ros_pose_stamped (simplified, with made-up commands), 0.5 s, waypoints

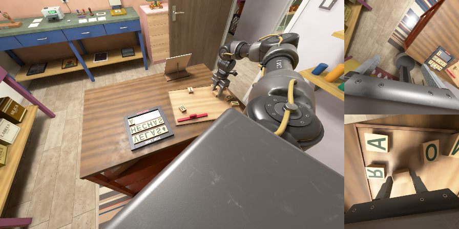R 363 -715 896, 0 0 -100, -96 28 0, 49. L 584 237 1314, 1 0 -100, 0 -100 0, 110. Base. Head -43 53. Camera 88 -51 1491, 45 -41 -79, -68 -73 -1
right_pose: {position: {x: 0.3631, y: -0.7146, z: 0.8963}, orientation: {x: 0.598, y: -0.801, z: -0.001, w: 0.001}}
right_gripper: {position: 0.0495}
left_pose: {position: {x: 0.5837, y: 0.2370, z: 1.3139}, orientation: {x: 1.000, y: 0.002, z: 0.003, w: 0.001}}
left_gripper: {position: 0.1100}
base: {forward: 0.0000, left: 0.0000, turn_left: 0.000}
head: {pan: -0.751, tilt: 0.919}

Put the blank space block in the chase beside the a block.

right_pose: {position: {x: 0.3630, y: -0.7148, z: 0.8967}, orientation: {x: 0.599, y: -0.801, z: 0.000, w: 0.000}}
right_gripper: {position: 0.0336}
left_pose: {position: {x: 0.5835, y: 0.2374, z: 1.3140}, orientation: {x: 1.000, y: 0.002, z: 0.003, w: 0.002}}
base: {forward: 0.0000, left: -0.0002, turn_left: 0.000}
